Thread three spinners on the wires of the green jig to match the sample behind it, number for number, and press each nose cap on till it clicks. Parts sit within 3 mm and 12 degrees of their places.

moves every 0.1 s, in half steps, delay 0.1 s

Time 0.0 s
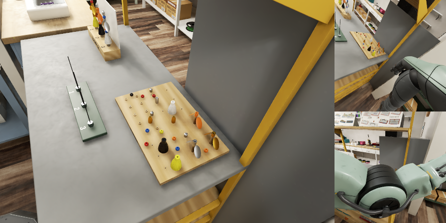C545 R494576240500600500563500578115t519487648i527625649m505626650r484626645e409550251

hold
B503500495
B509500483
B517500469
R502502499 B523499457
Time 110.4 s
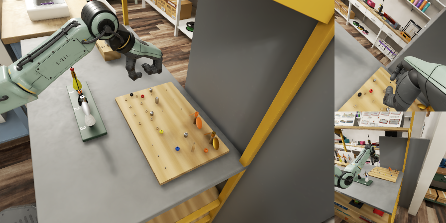C545 R489614395503600503582496558009t522536629i523577630m508552590r486549580e394583330

R538568493
R518560498503502497500
R506544500
R500530500
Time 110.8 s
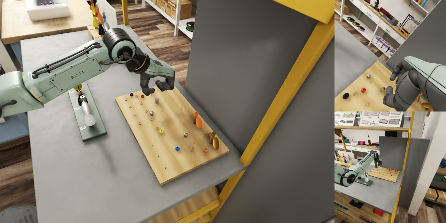C545 R495627394504600504583494556009t522536629i523577630m508552590r486549580e396582330

R498516501
hold
hold
hold
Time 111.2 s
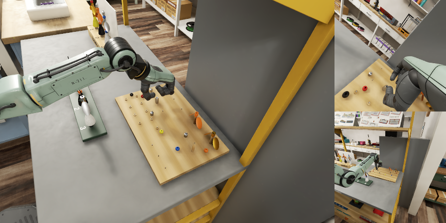C545 R495629394505600504583494556009t522536629i523577630m508552590r486549580e395582329

hold
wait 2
R500510500
R500518500
R500526500
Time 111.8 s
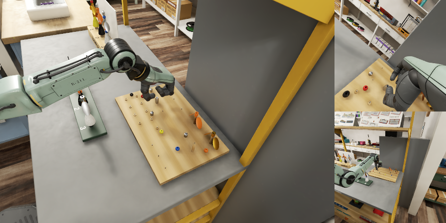C545 R495631394505600504583494556009t522536629i523577630m508552590r486549580e395583329

R499530498
R499526498
R500518500t500501500i500498500
R500510500t500504500i500495500
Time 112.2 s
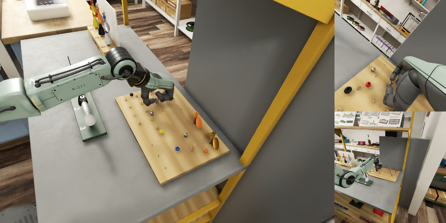C545 R495636394505600504583494556008t522537629i523576631m508552590r486549580e395583329

hold
R500502500i501495500
Ri501495500
Rt500501500i501495500
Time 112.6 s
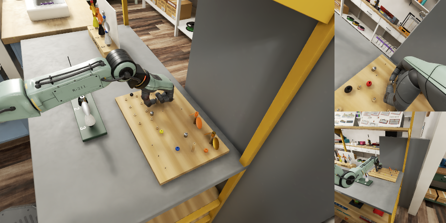C545 R495637394505600504583494556003t522540629i524571631m508552590r486549580e395583329

Rt500498499i500499499
Rt500502498i500497498m500500498r500500498
Rt501506496i501494496m500499496r500500496
R500498500t501508497
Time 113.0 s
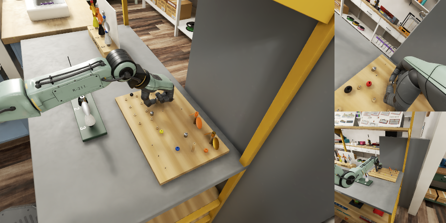C545 R495637394505600504583494556001t522540627i525569630m508552588r486549578e395583329

R500490500t501508497i501493497m500500496r500500496
R498478501m500500496r500500497
R498460501i501492497m500500496r500500497
R496440499t501508497m500500496r500501497
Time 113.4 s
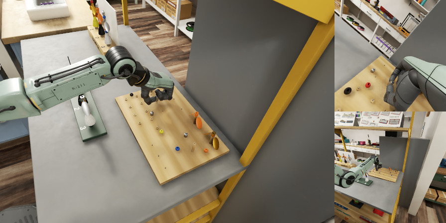C545 R495632394505600504583494556000t522541628i524568630m508552583r486549573e395583329

R489420498498500501500m500500496r500501497
R478410497
R460410495500498500500m500501497r500501497
R442418493500496500500
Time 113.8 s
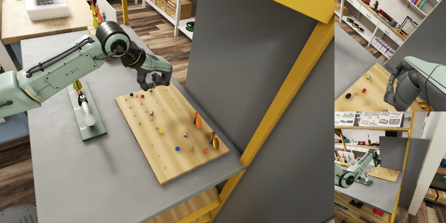C545 R490614393506600504582493556000t523541628i524568630m508552578r486550570e393584329

R427428492499494503500
R418438490499494503500i502492496m500501498r500501498
R411448489499494503500
R407454488499494503500
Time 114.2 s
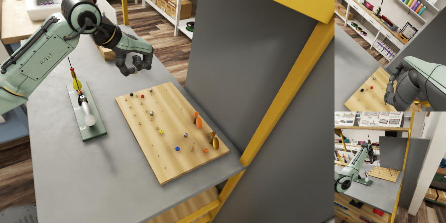C545 R472599391506600504580493559001t523541628i525568631m508554576r486551567e385588327

R405460489499492503500
R404464487499492503500
R401468488499494503500
R401474488499494503500
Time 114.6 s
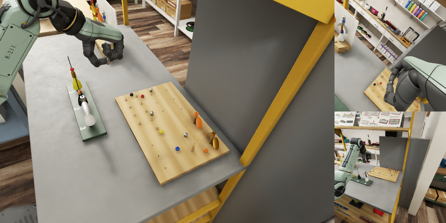C545 R451591388506600505577492563001t523541628i525568631m508554575r486551567e375593324

R402486488497492503500
R409500487497492503500
R431520490
R456536494
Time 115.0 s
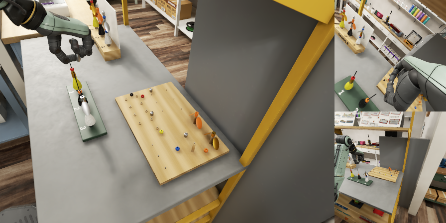C545 R431592386506600504574493567001t523541628i525568631m508554575r486551567e365597319

R478536499501498502500
R494528500501498502500
hold
R500504500
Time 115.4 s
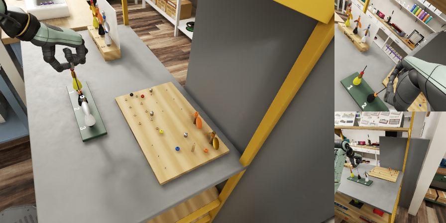C545 R429596386505600504574494567001t523541628i525568631m508554575r486551567e360598316

hold
hold
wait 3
R499502498501500497500
R499506496502500495500
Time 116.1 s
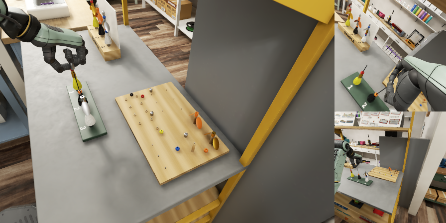C545 R429597386505600505574493567001t523541628i525568631m508554575r486551567e360598315

R497510497
R499514498
R500516500
R500520500
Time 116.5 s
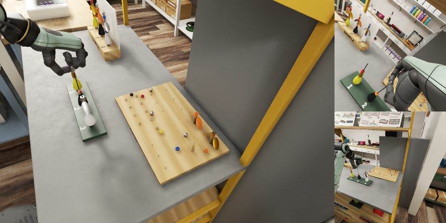C545 R429599385507600505574491567001t523541628i525568631m508554575r486551567e357599313

R500534500
R500548500
R500556500
R500558500t501506498i500493497
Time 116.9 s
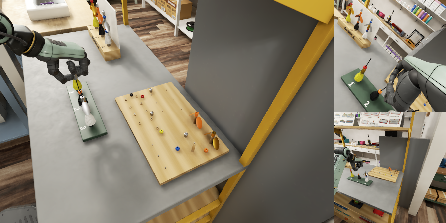C545 R429609385507600505574492567001t523541628i525568631m508554575r486551567e353600309

R500548500t500502499i500498499
R499534498t500499500i501500500
R500518500i501501500
Rt500499500i500501500
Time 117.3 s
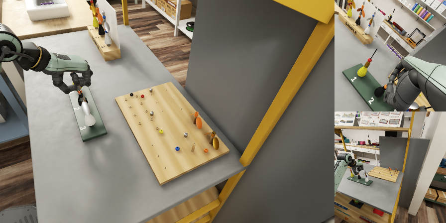C545 R429617385507600505574492567003t522539628i526569631m508554575r486551567e350600306

hold
R500500500t500497500i500503499
Rt500493502i499508499m500499504r500499504
Rt500495500m500499507r500499506
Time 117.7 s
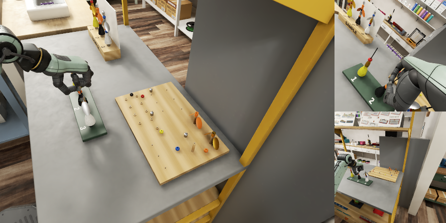C545 R429617385507600505574491567010t522535629i525575630m508553578r486551569e349600306

Rt500498500i499504500m500500507r500499506
R499498498t500502499m500500507r500499507
R499488498t500502500m500500507r500499506
R500472500i499500500r500499505
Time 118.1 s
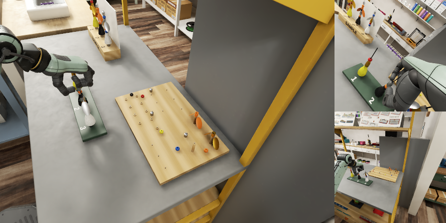C545 R429615385507600505574491567010t522535628i524577630m508553587r486549578e350600306

R501450502r500499503
R500430500m499500501
R502410499
R511406496m500500501
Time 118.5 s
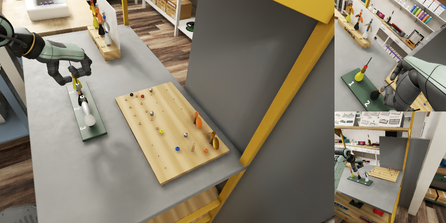C545 R429599385507600506574491567010t522536629i523577630m508553589r486548580e356599311

R543430485499504503500
R575466472499508503500
R592500466499510503500
R593522463497510503500
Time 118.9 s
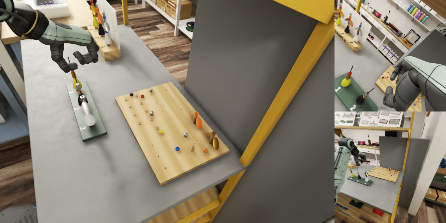C545 R446594379505600504578493563010t522536629i523577630m508553589r486548580e368596318

R591534464498510501500
R590542466498508501500
R590546466498508501500
R590548466500510500500
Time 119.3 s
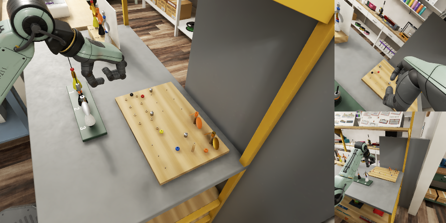C545 R466603371503600503581496558010t522536629i523577630m508553589r486548580e376594317

R588550467500510500500
R586550466497510499500
R586552466497510499500
R584554468499510498500
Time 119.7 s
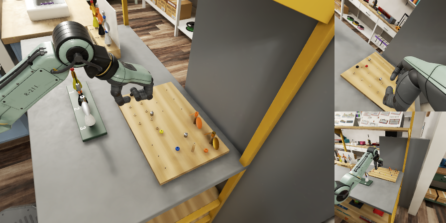C545 R482613365502600501585498553010t522536629i523577630m508553589r486548580e384591316

R579556470500508500500
R571556473500508500500
R555554481499506498500
R536550487499504496500
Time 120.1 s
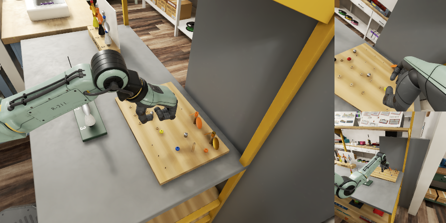C545 R499626358500600501588499548010t522536629i523577630m508553589r486548580e393587316

R515540495
R504528499
hold
R500504500
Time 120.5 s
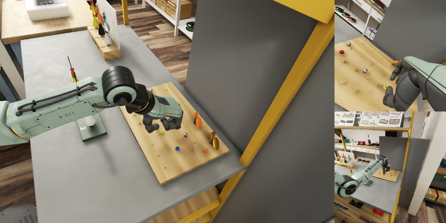C545 R500631358502600501588498547010t522536629i523577630m508553589r486548580e393587315

hold
R498502501
hold
hold
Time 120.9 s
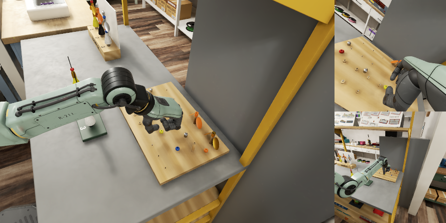C545 R500631358502600501588498547010t522536629i523577630m508553589r486548580e393587315

hold
R500508500
R500518500
R498526501
R498528501
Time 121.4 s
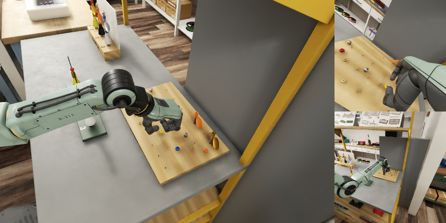C545 R500634358502600501588498547010t522536629i523577630m508553589r486548580e392587315

R500524500
R500518500t500501500i500499500
R500510500t500504500i501495500
R500504500
